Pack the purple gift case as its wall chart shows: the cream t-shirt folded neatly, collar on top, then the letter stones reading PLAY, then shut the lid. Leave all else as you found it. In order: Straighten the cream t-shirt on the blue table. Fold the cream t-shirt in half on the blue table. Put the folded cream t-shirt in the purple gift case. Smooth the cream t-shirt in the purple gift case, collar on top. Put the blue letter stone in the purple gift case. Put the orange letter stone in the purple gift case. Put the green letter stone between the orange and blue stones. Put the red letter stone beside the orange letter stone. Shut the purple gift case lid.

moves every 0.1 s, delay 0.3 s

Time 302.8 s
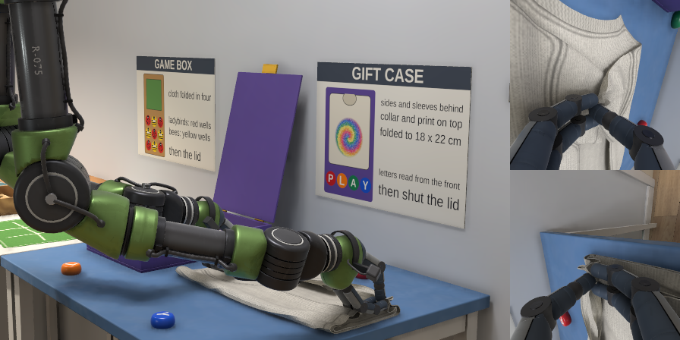C509 R550602577557570543448572454000t500492645i512504646m488503646e428547529 L489600628551577539561436546000t500502643i512495646m488501645e376547636

hold
R498499499 L497500498
R497499499 L495500497499500501500
R496499498499500501500 L492500496498500502500
R496499498 L491500495498500503500
R496499497499500501500 L491501494498500503500
R496499497499500501500 L491501494498500503500
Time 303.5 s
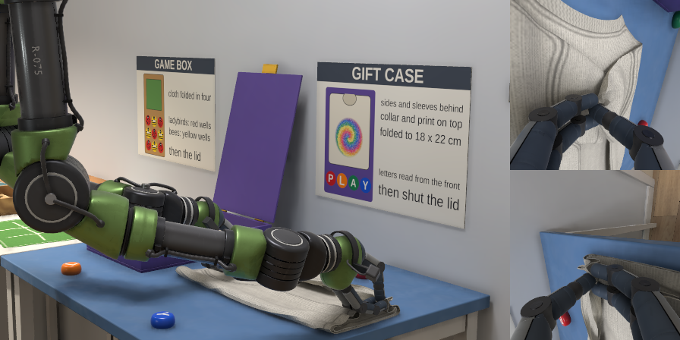C509 R550602577557570543448572454000t500492645i512504646m488503646e428547529 L489600627551577538561436546000t500502643i512495646m488501645e375547637

R496499497499500501500 L492501494
R496499498499500501500 L492501496498500502500
L494500497
R498499499
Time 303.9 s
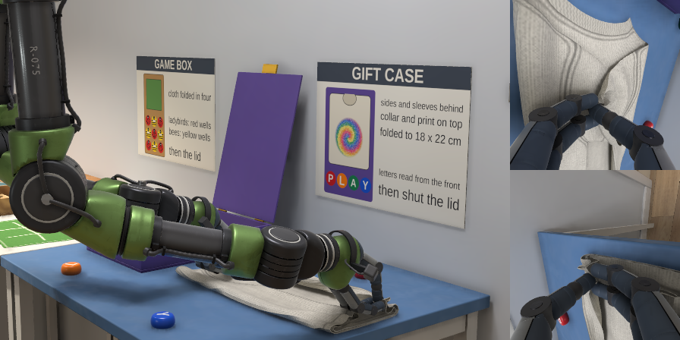C509 R549602576557571542447571453000t500492645i512504646m488503646e427547529 L486601626549579537563439548000t500502643i512495646m488501645e374547637

hold
hold
hold
hold
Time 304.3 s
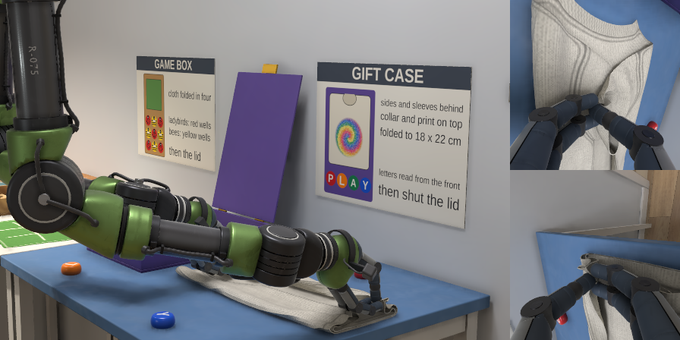C509 R548602576556572542446570453000t500492645i512504646m488503646e426547529 L484601625547581535564441549000t500502643i512495646m488501645e374547638

R499498501497500504500t500523486i500482490m500484490 L499499500498500503500t500480488i500518490m500515491
R499497501495500508500t500509494i500496496m500498496 L500498500496500506500t500496496i500504496m500500497
R500495501492500510500t500491500i500512500m500514500 L500497500494500508500t500515501i500488499m500485500
R501495501492500511500t500485502i500517501m500516501 L500496500493500509500t500520502i500484500m500480501
R501495501491500512500t500482502i500519501m500519501 L500496500493500509500t500524503i500481501m500480502
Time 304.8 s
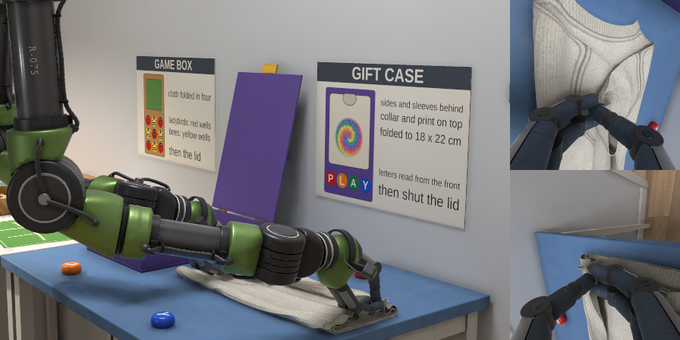C509 R548602576554573541445568452000t500492644i512504646m488503646e426547529 L484601624546582534565443549000t500502643i512495646m488501645e374547638

R502494501491501512500t500489502i500512501m500512502 L500496500493500509500t500514502i500488501
R501495500491501512500t500496500i500505500m500506501 L500497500493500509500t500505501i500495501
R501495500491501512500m500501500 L499496500493500509500
R501496500491500512500i500499500 L499497500493500509500t500499500
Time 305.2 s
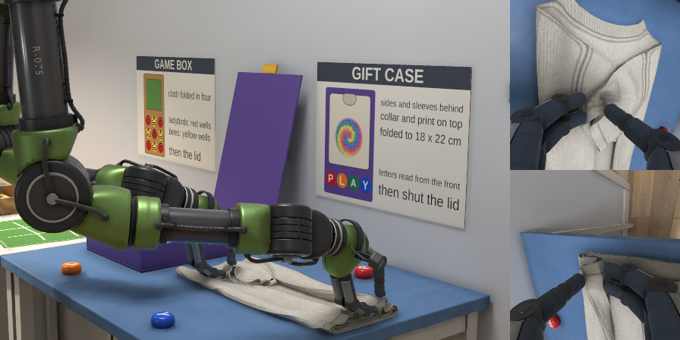C509 R548601576546581535438558447020t500481645i512518647m488517646e428547530 L484600624539587529570452553019t500519645i512482646m488484646e374547637

R501496500491500512500 L499496500493500509500
R501496500491500512500 L500497501493500509500
R500496500491501511500 L500497500494500509500
R500496500494501508500 L500497500496500506500
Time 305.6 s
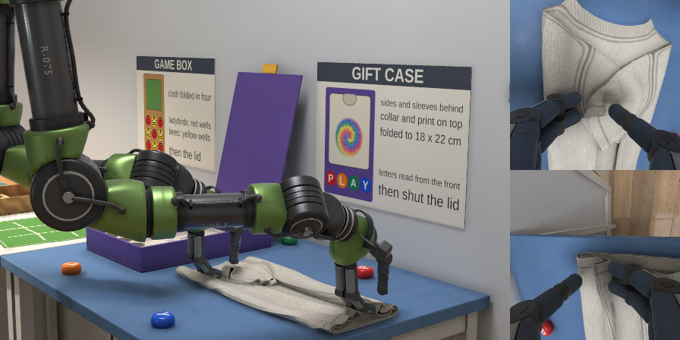C509 R548600576533591525431542441029t500477645i512523647m488522646e433547531 L484599624528594521575465556030t500524646i512477647m488477647e375547636

L499498500
L499499500499500501500
hold
hold
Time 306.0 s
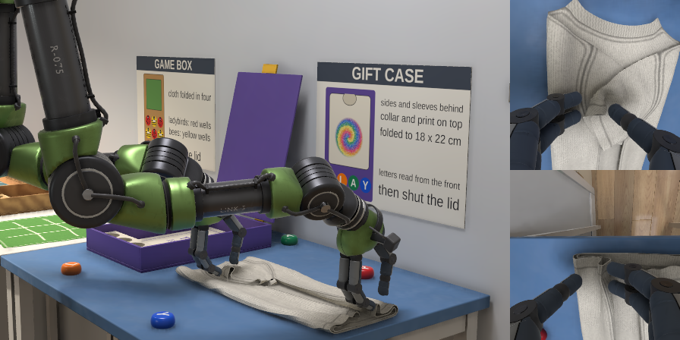C509 R548599576523596517426529439028t500477645i512522647m488522646e439546533 L484599624520597515577475558030t500524646i512477647m488477647e378547634

hold
R500500501498499503500 L499500500498500502500
R500500501495499506500 L499500500497500504500
R500499502492499511500 L500500500494500508500
R500499502489500514500 L500501501492500511500
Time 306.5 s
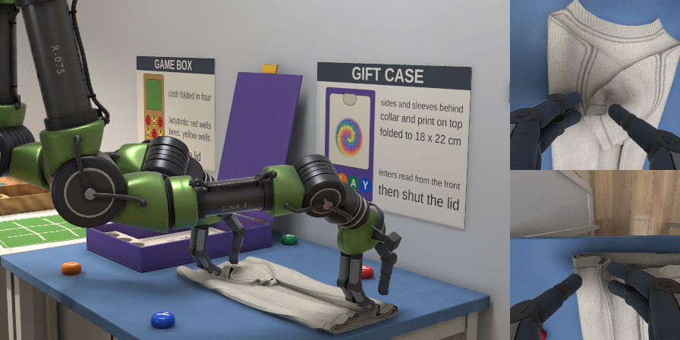C509 R548599576522596517426528439028t500477645i512522647m488522646e439546533 L484599624520597515577475558030t500524646i512477647m488477647e378547634

R501499501487500517500 L500501501490500513500
R501500501486500519500 L499502500490500514500
R500499500485500520500 L498501499489500514500
R499498500485500519500 L497501498489500514500
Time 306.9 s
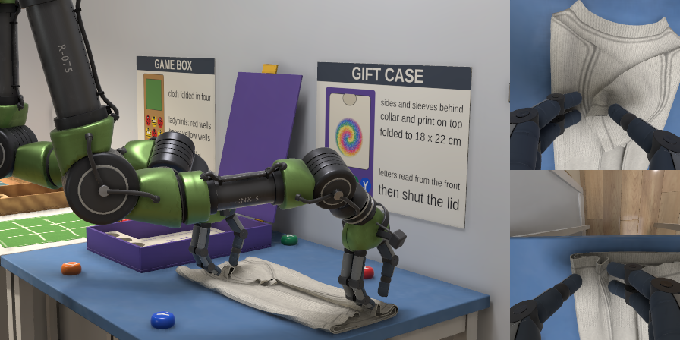C509 R548599576513599510425517436028t500477645i512522647m488522646e445545535 L484599624513599510579484560030t500524646i512477647m488477647e380547633

R498498499486501517500 L496500498490500513500
R497498498488501515500 L494500497492501511500
R494499497491500512500 L492499495494500509500
R492499495493500509500 L488499492495500507500
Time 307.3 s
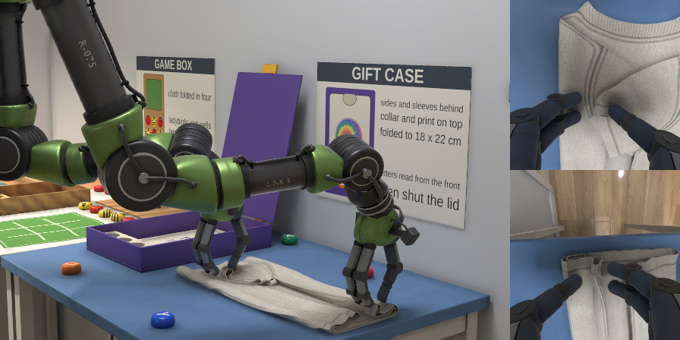C509 R548599576492600494424490436028t500477645i512522647m488522646e457541540 L484600624497600498580503560030t500524646i512477647m488477647e386547631

R489499493495500507500 L486499490495500506500
R488498492495500506500 L484499488496500505500
R488499491495500507500 L484499488496500505500
R488499491496500506500 L484499489496500505500
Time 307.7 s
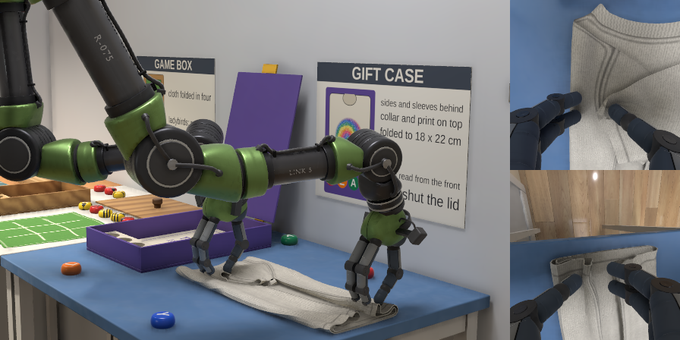C509 R547599575477596483426472438028t500477645i512522647m488522646e465538543 L481600622486599490579517559030t500524646i512477647m488477647e390547631

R490498492498500503500 L486498491498500503500
R490496493501499500500 L488496492500499500500
R490490494503498496500 L490490492502499497500
R490485494506498493500 L492484492504498495500
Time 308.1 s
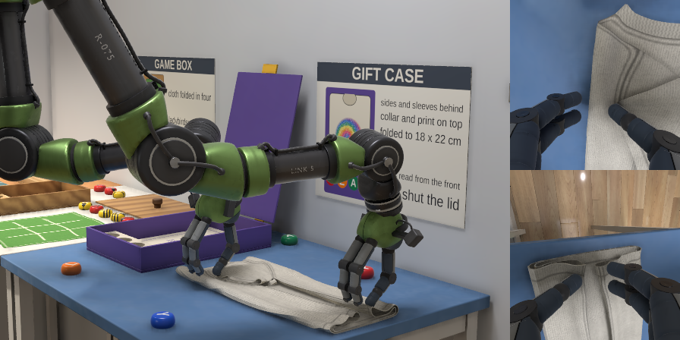C509 R543599572471593478429463440028t500477645i512522647m488522646e466537544 L476600618481597486578524558030t500524646i512477647m488477647e388547631

R491480494507498491500 L493478492504498495500
R492477495507498491500 L494475493505498494500
R494478496506499493500 L496477494504498495500
R496482497505499495500 L497482496503499496500
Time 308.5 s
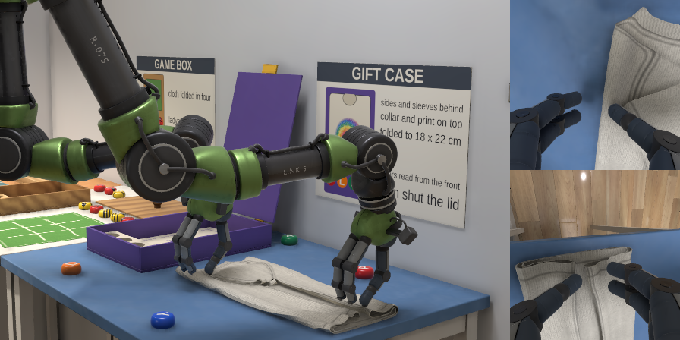C509 R540597570473594480429466438028t500477645i512522647m488522646e461540541 L473597616482597486577522559030t500524646i512477647m488477647e385547631

R497489499 L498489497
L499494499
R498498500500500499500
hold
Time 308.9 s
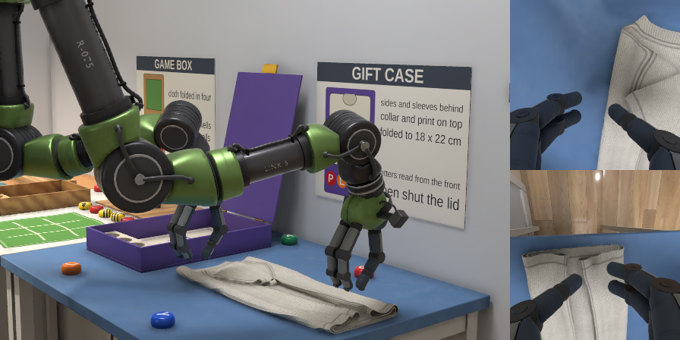C509 R538590569482597486427477435028t500477645i512522647m488522646e454542538 L472590614488599491577515562030t500524646i512477647m488477647e383547632

hold
hold
R499499499500499500500t500498500i500502500m500502500 L501499500500497500500t500501500i500499500m500499500
R498499499500497500500 L503499499501495500500
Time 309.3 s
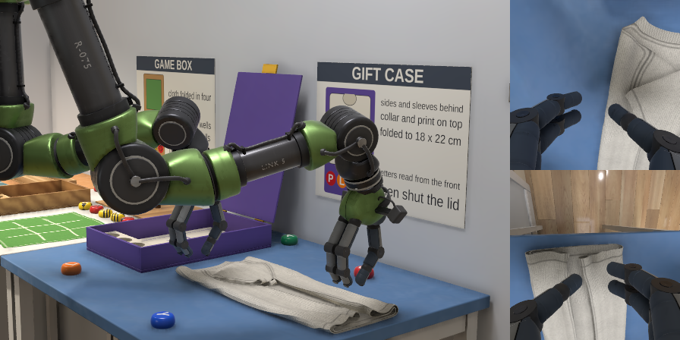C509 R538589569483598487427479435028t500477645i512522647m488522646e453543538 L472589614489599491577514562030t500524646i512477647m488477647e383547632

R497498497500496500500 L507498499501491499500
R496497496501494501500 L509498498500488499500
R495496495501492501500 L513497497500483498500
R494496494501490501500 L515497497500480498500
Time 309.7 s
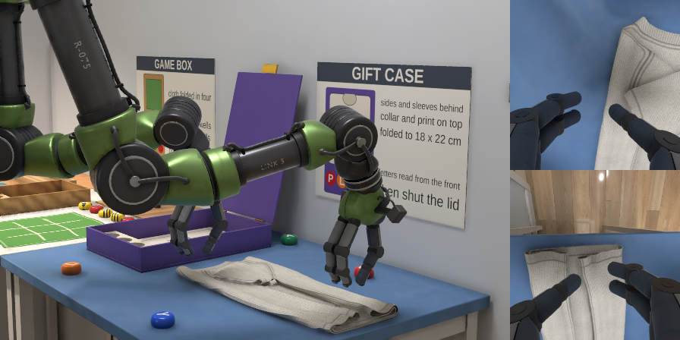C509 R538589568484598487428479434031t500475645i512523647m488523646e453543538 L473589614489599491575514565031t500525646i512476647m488476647e384547632

R493495494501489500500 L518496497500478497500
R493495494501489500500 L518496497499477496500
R493495494501489500500 L519496497499476495500
R493495494501489500500 L518496497499476494500
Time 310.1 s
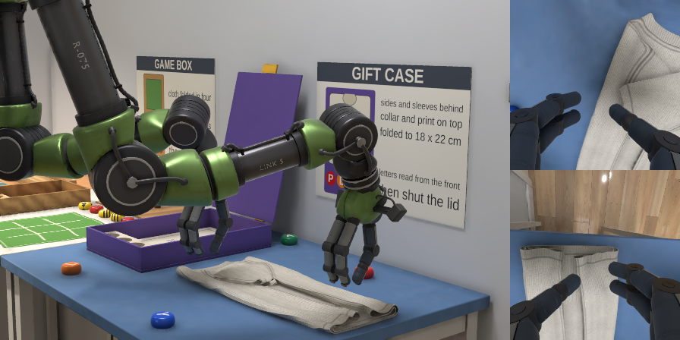C509 R537588567484598487435479427032t500475645i512524647m488524646e452543537 L477588613493599490562513577032t500525646i512476647m488476647e388547630

R493495495501488500500 L518496496498476494500
R493495495502488500500 L518496496498476493500
R493495495502488500500 L518496496497476493500
R494494495502488499500 L518496497497476492500
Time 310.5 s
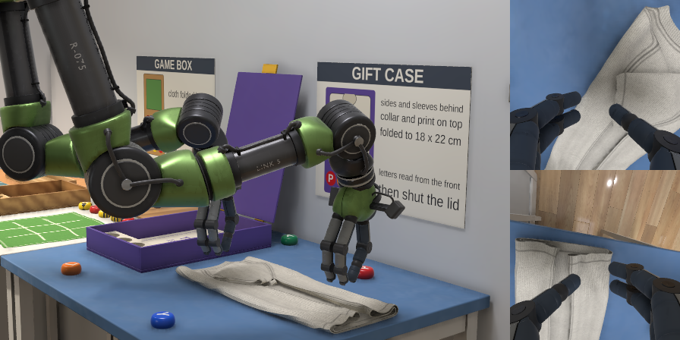C509 R535587565486598486444480420032t500475645i512524647m488524646e451544536 L484587612501599488541511591032t500525646i512476647m488476647e394547629

R494494496502488499500 L517496497496476492500
R494494496502488499500 L517496497496476492500
R494495496502488499500 L516497497495477492500
R494494496502487499500 L517496497495477491500
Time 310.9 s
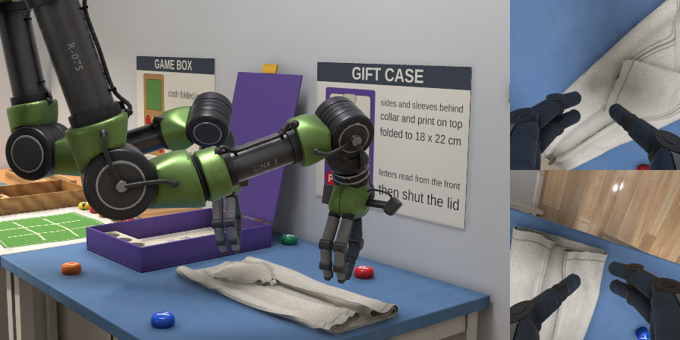C509 R533585563488598486455482412032t500475645i512524647m488524646e450544535 L490586610512598486516512598032t500525646i512476647m488476647e399546627

R494494496503487498500 L517496496494477491500
R494494497503487498500 L517496496493477491500
R494494497503488498500 L516497496492477491500
R495494498503488498500 L516496496492477491500
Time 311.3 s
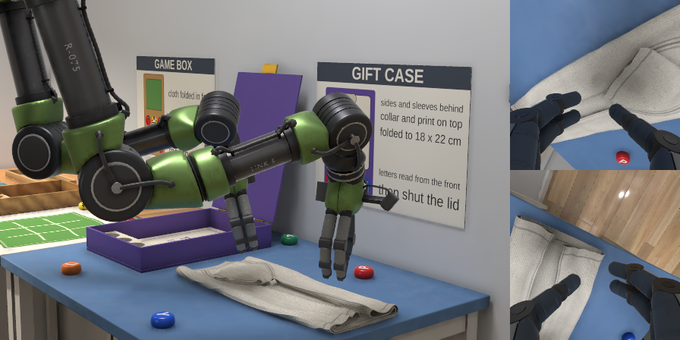C509 R532584562491599487467485407032t500475645i512524647m488524646e449544534 L496585609525596486492516598032t500525646i512476647m488476647e402546626

R495494498503488498500 L516496496491477492500
R495494498503487497500 L516497496491477492500
R495493498503487497500 L515497496490477493500
R494493499503487497500 L516497496490478493500
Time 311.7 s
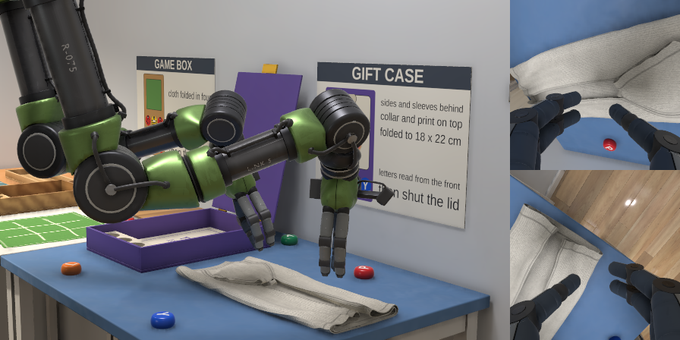C509 R530582561495599489479488403032t500475645i512524647m488524646e447545533 L501584608536592486472525593032t500525646i512476647m488476647e405545625

R494493499504488497500 L516496496489478493500
R494493500504488496500 L515497496489479493500
R495493500504488496500 L515497496489479494500
R495493500504487496500 L515496496488479495500
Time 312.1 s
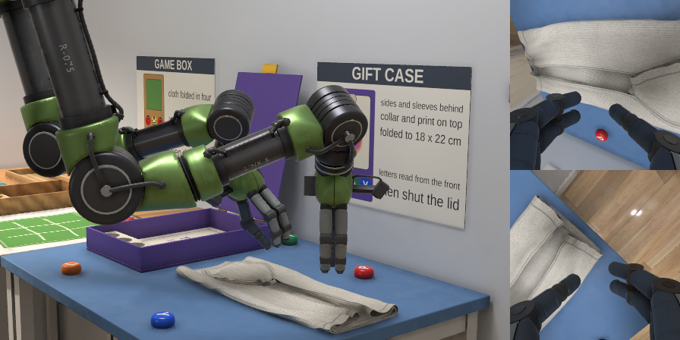C509 R529580560500600493494493400032t500475645i512524647m488524646e446545533 L508583606548587488451539578032t500525646i512476647m488476647e408544625

R495492500504487496500 L515496496488479495500
R494492500504487496500 L514496495487479496500
R494492501504487495500 L514497495487479497500
R494492501504487495500 L514496495487480498500
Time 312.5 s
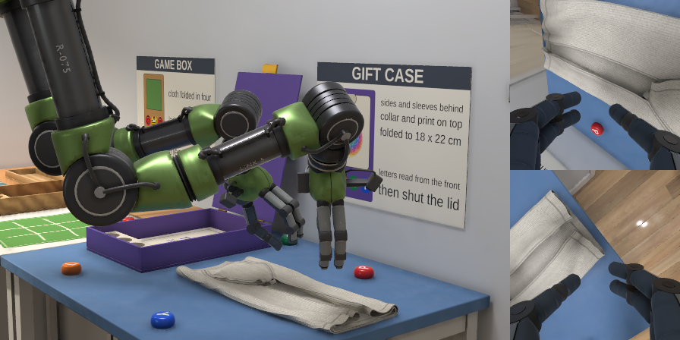C509 R528578560505600497508497400032t500475645i512524647m488524646e444545532 L513582605557582490437551559032t500525646i512476647m488476647e410544624

R494492501505487495500 L514496495487480499500
R494492501505488495500 L514496495487480499500
R495492502504489496500 L514496495487480500500
R495493502504490496500 L514496495486480501500
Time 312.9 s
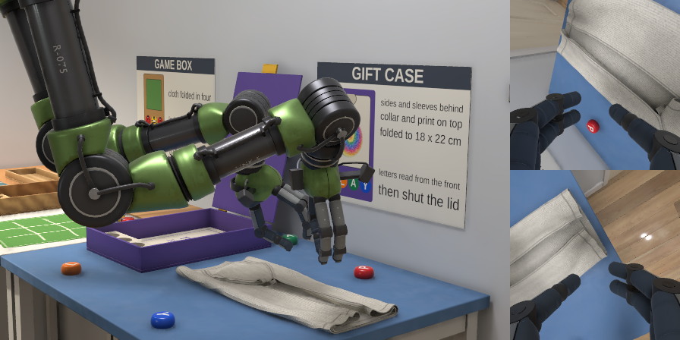C509 R527576561510599503522501402032t500475645i512524647m488524646e443546531 L518581604561579492428560536032t500525646i512476647m488476647e414543624

R496494502503492497500 L514496495486480502500
R496496501502494497500 L514496494486480502500
L513496494487480503500
L513496494487481504500
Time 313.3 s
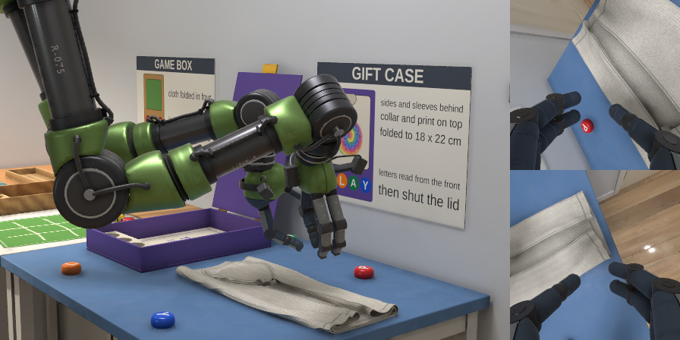C509 R525573561514599509534504406032t500475645i512524647m488524646e442546531 L523580602563578495423563510032t500525646i512476647m488476647e418541623

L513496495487481505500
L513496495488480506500
L512496494488480507500
L512496494488480508500
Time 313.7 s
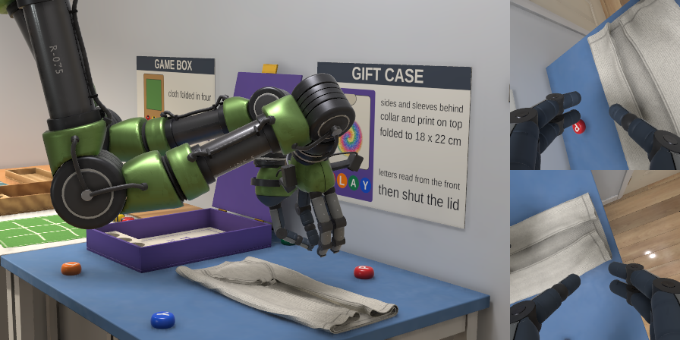C509 R525573561516598511538505407032t500475645i512524647m488524646e441546531 L527579600561579497421560483032t500525646i512476647m488476647e423539623

L511496494488480508500
L512496494489480508500
L512496494489479509500
L512495494490479509500
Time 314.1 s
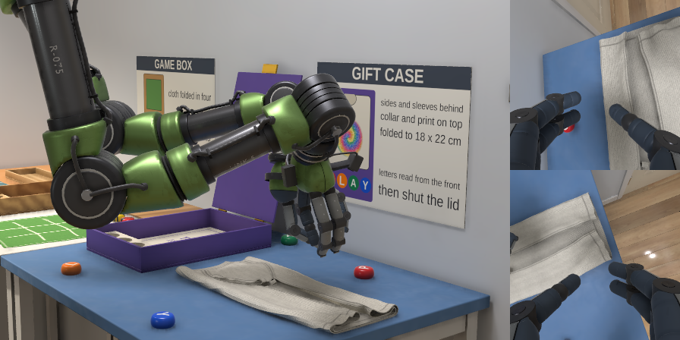C509 R525573561516598511538505407032t500475645i512524647m488524646e441546531 L532578598555584499424550459032t500525646i512476647m488476647e430536623

L511495494490479510500
L511495493490479510500
L511496493491478511500
L511496493491478511500
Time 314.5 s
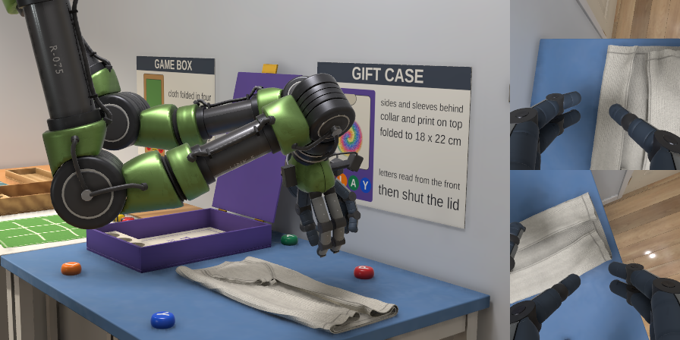C509 R525573561516598511538505407032t500475645i512524647m488524646e441546531 L536577596546589501432536437032t500525646i512476647m488476647e436531622

L510496494492478511500
L510496494493478511500
L510496494493478511500
L510495494494477510500
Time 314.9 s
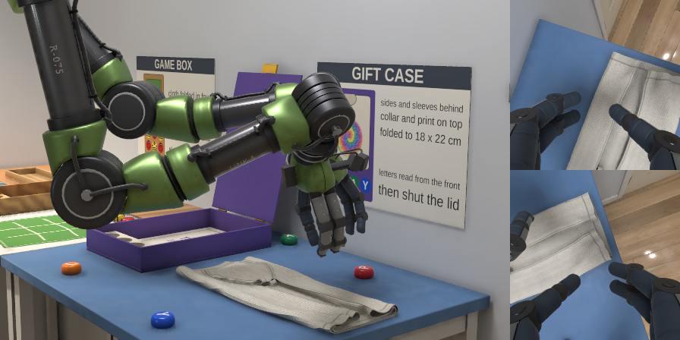C509 R525573561516598511538505407032t500475645i512524647m488524646e441546531 L539577594535594502446522419032t500525646i512476647m488476647e443526622

L509496494494477510500
L509496494495477510500
L508496493495477510500
L508496494496477509500
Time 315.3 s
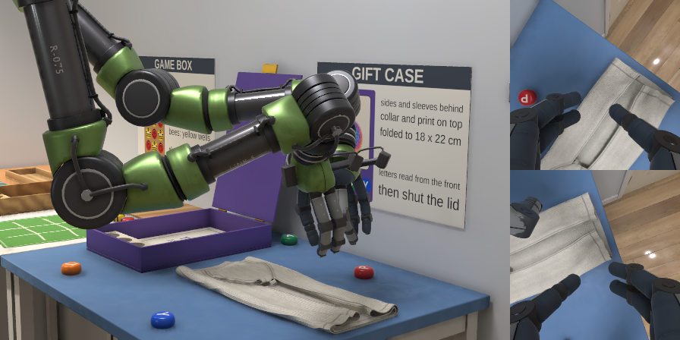C509 R525573561516598511538505407032t500475645i512524647m488524646e441546531 L543576592523597502466510407032t500525646i512476647m488476647e450521621

L508497494497477509500
L508496494497476508500
L507496493497476508500
L507496493497476507500
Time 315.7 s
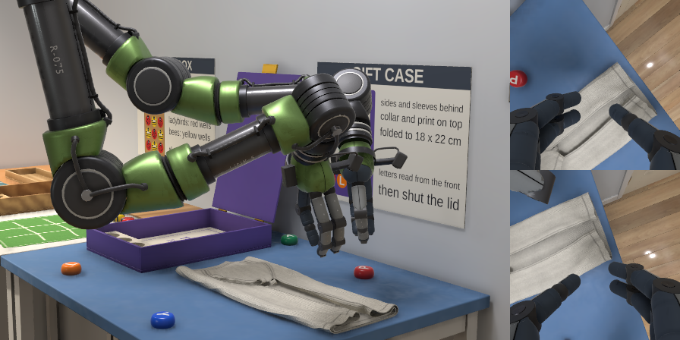C509 R525573561516598511538505407032t500475645i512524647m488524646e441546531 L545575590512599501487503401032t500525646i512476647m488476647e455515620

L507496493498476506500
L506497494499476506500
L505497494499476505500
L505497494499477504500
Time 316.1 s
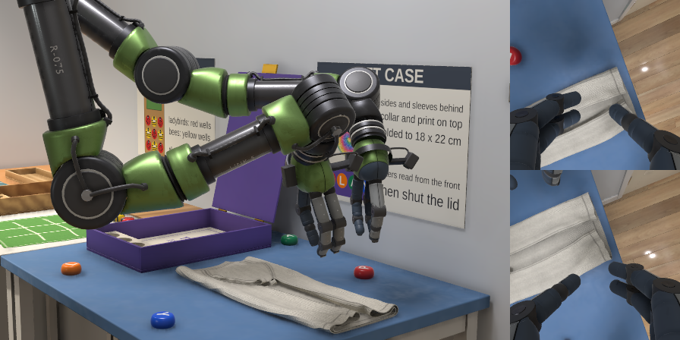C509 R525573561516598511538505407032t500475645i512524647m488524646e441546531 L548574587502600500516500401032t500525646i512476647m488476647e459510619

L504497494499477503500
L504497494499477502500
L503497495499479502500
L502498497499482501500
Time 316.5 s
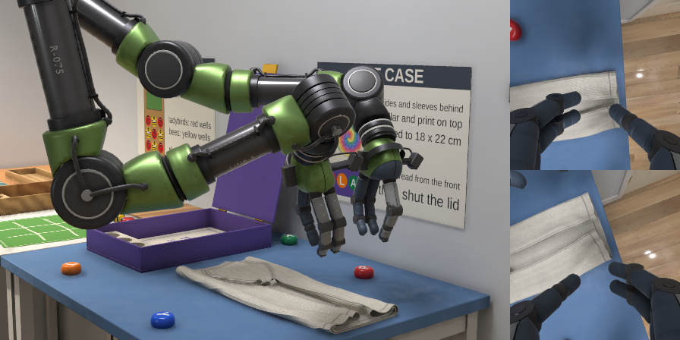C509 R525573561516598511538505407032t500475645i512524647m488524646e441546531 L551573585496600499541500409032t500525646i512476647m488476647e460508618

L500498498499486500500
L499499499500489500500
hold
L499498499
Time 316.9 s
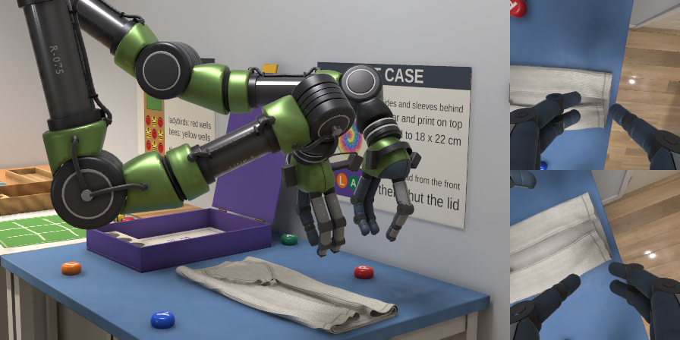C509 R525573561516598511538505407032t500475645i512524647m488524646e441546531 L552573583494600496561501421032t500525646i512476647m488476647e460508616

hold
hold
hold
hold
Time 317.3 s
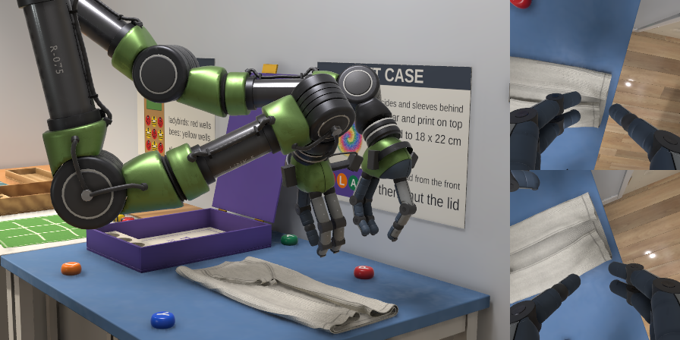C509 R525573561516598511538505407032t500475645i512524647m488524646e441546531 L552573583494600496567501426032t500525646i512476647m488476647e459510616

hold
R499498501 L498498501
L498498502
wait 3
R498500501
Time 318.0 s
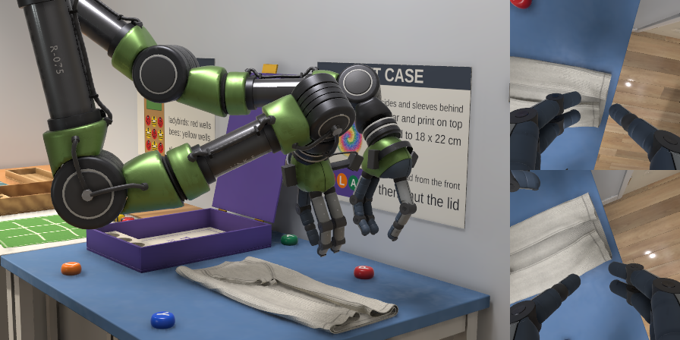C509 R525573561516598511538505407032t500475645i512524647m488524646e441546531 L552573583494600496567501425032t500525646i512476647m488476647e459510616

R498504501e502504500 L498503500e501503500
R498512501e502512500 L498511500e501511500
R499521500e502521500 L498521500e501520500
R499529500e501527500 L498530501e501525500
R499533500e500529500 L499534501e502527500
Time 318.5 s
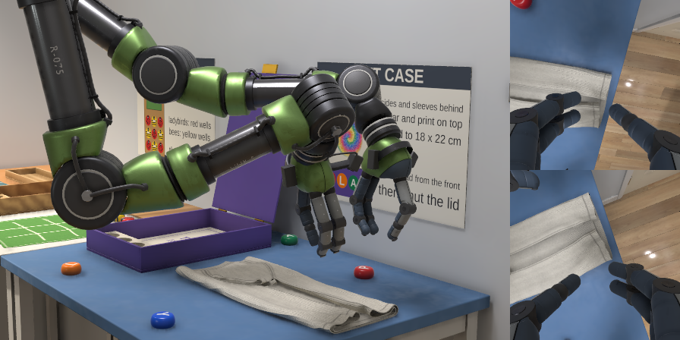C509 R525573562516598511538505407032t500475645i512524647m488524646e441546531 L552573583494600496567501425032t500525646i512476647m488476647e459510616

R499533501e500529500 L499533501e502527500
R499530501e501529500 L499530501e502527500
R499528501e502529500 L498526500e501528500
R498522500e503529500 L498522500e501529500
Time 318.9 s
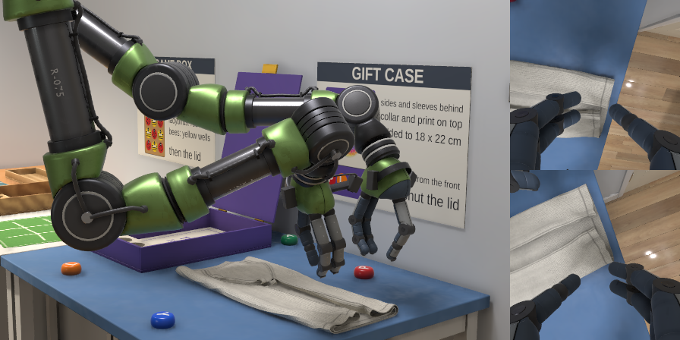C509 R525583562516598511538505407032t500475645i512524647m488524646e441554531 L552583583494600496567501425032t500525646i512476647m488476647e459517616

R498514500e504521500 L498514500e500521500
R499506500
hold
hold
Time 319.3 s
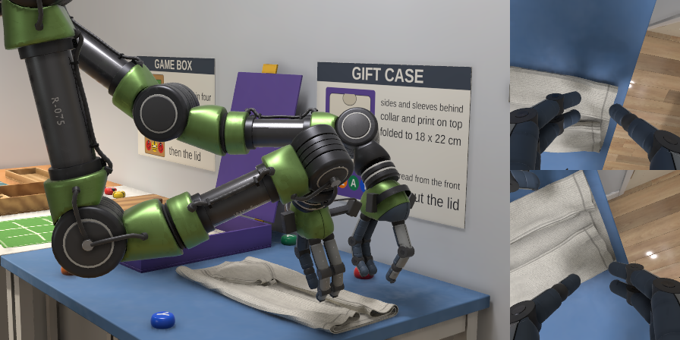C509 R525592562516598511538505407032t500475645i512524647m488524646e441563531 L552591583494600496567501425032t500525646i512476647m488476647e459527616

hold
R499501501 L499501501
R499507501e501506500 L499506501e501505500
R499513501e501513500 L499513501e501512500
R498518500e502518500 L498517501e501518500
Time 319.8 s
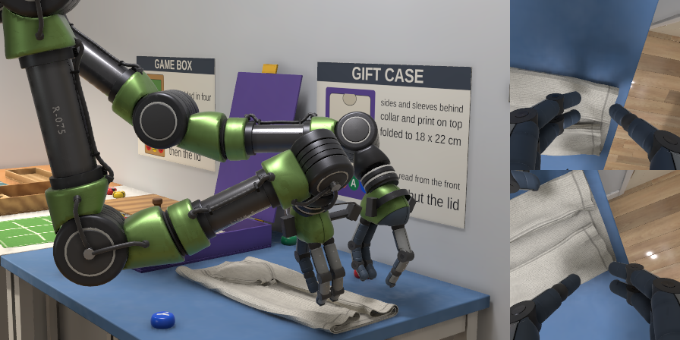C509 R525592562516598511538505407032t500475645i512524647m488524646e441566531 L552592583494600496567501425032t500525646i512476647m488476647e458530616

R499514500e502516500 L499514501e501515500
Le501508500
hold
hold
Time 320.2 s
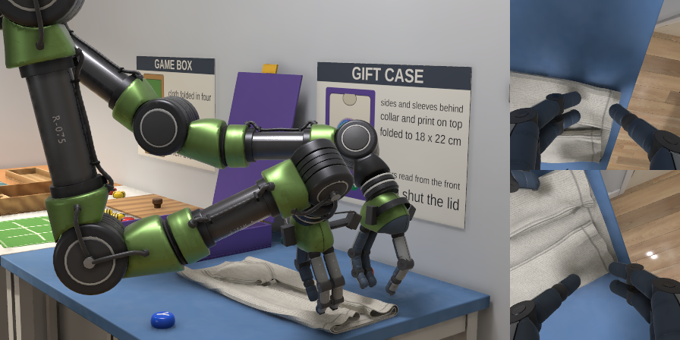C509 R525597562516598511538505407032t500475645i512524647m488524646e441569531 L552597583494600496567501425032t500525646i512476647m488476647e459533616

L498499500
hold
hold
R499501501 L498501500
R501502501 L499502499
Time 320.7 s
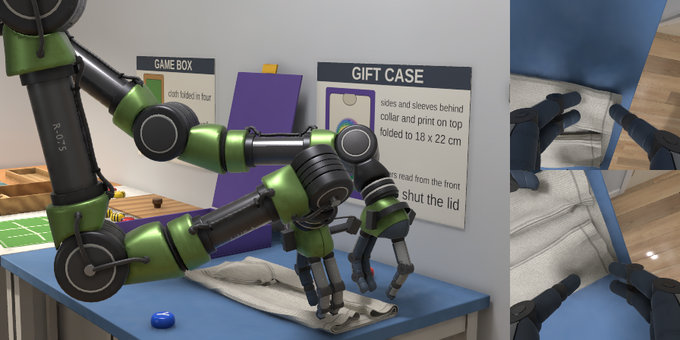C509 R525598562516598511538505407032t500475645i512524647m488524646e441572531 L552598583494600496567501425032t500525646i512476647m488476647e459536616

R502505502499500500500 L498505498
R504507502 L499507496501501501500
R506509502498500500500 L498509495
R507509502498500500500 L499509495501501501500
R507509503498500500500 L498509495
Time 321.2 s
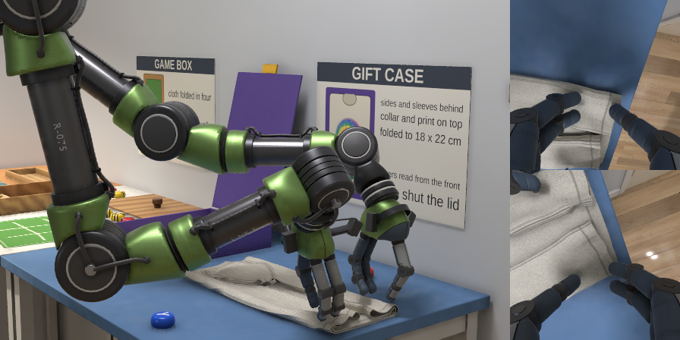C509 R525599562516598511538504407032t500475645i512524647m488524646e441572531 L552599583494600496567501425032t500525646i512476647m488476647e459535616

R506509503498500500500 L498509496501501501500
R504507502 L499507497
R503506502 L499505498
R501503501499501500500
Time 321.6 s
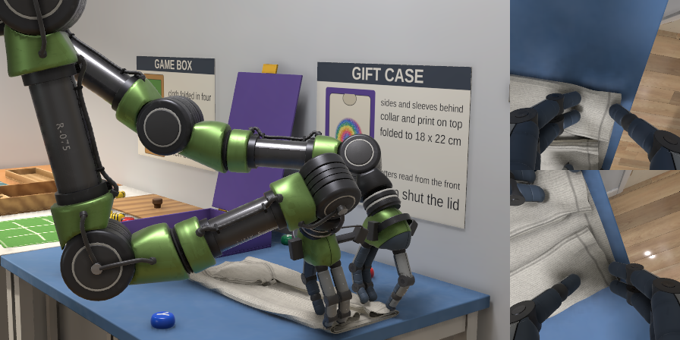C509 R528602562515598509537502407032t500475645i512524647m488524646e443571531 L552602581493600497566503425032t500525646i512476647m488476647e460533615

L498501499
Lt500501500
hold
Rm500500501 Li500501499
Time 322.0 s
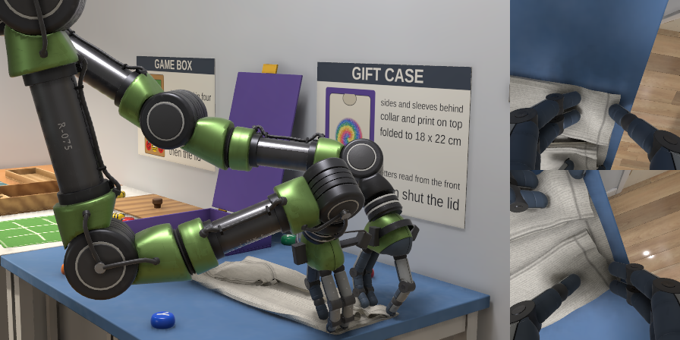C509 R529604563515599508537501407032t500475645i512524647m488524646e444571531 L552604580492600498565504424031t500524645i512476647m488476647e462530614

Lt500502500
R499500501t500505500i500495500m500496500 L497500502t500496501i500506500m500505500
R498501503m500495500 L496500503i500504500
R497502505i500495500 L495500505i500504500m500505500
R497502507t500505500i500495500m500495500 L494501506t500495500i500505500m500505500
R496501507t500505500i500495500m500496500 L493501507t500494500m500505500
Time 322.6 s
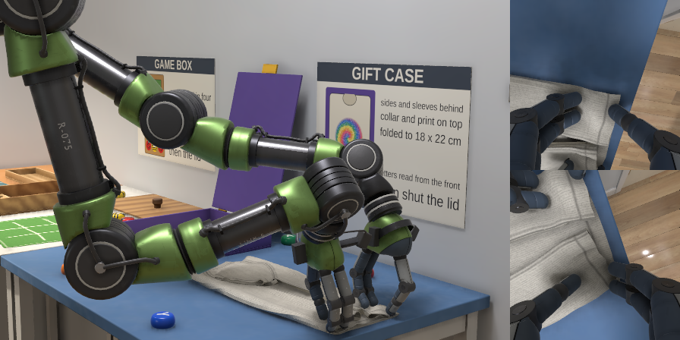C509 R529604563515599507537501407029t500477645i512522647m488522646e444571531 L552604580492600498565504424028t500523645i512478646m488478647e462530613

R496501507t500504500i500495500m500496500 L492501507t500494500i500504500m500505500
R496501507t500504500i500495500m500496500 L493501507t500494500i500505500m500505500
R496501507t500504501i500495500m500496501 L493501507t500494500m500505500
R496501506t500504501i500495500 L494501506t500494500i500504500m500505500
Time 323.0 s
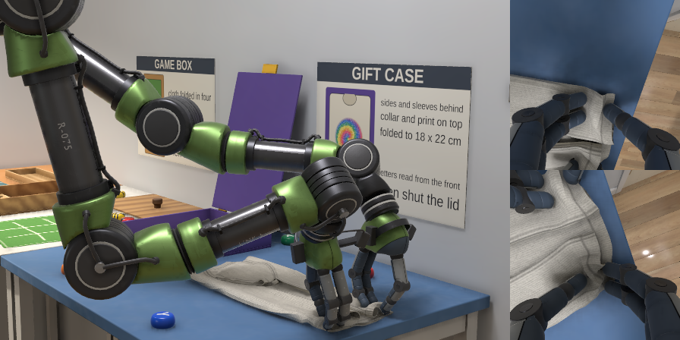C509 R529604564515599507537501407017t500483645i512516647m488517646e444571532 L551604581493600498565503424017t500517646i512483646m488484647e460533614

R497501505t500504501i500494500m500496501 L495501505t500494500i500504500m500505500
Rt500505500i500494500m500495500 Lt500494499i500504500m500505500
Rt500506500i500494500m500494500 Lt500493499i500505500m500506500
Rt500506499i500493499m500494499 Lt500498499i500505500m500506499
